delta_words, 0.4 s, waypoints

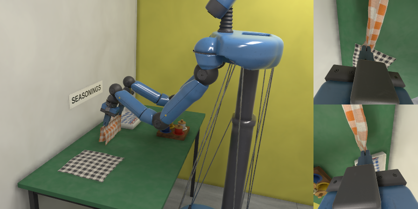R -219 652 1774, -28 96 8, -92 -29 27, 3. L -276 654 1584, -28 96 9, 92 29 -27, 2. Base. Camera 1614, 1 31 95, 100 -4 0

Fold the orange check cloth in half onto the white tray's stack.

R left 29 up 28 away 11 tipaway 2 cw 1 tipleft 6 open 3 L left 32 up 28 away 11 tipaway 2 cw 1 tipleft 6 open 1 B500500500
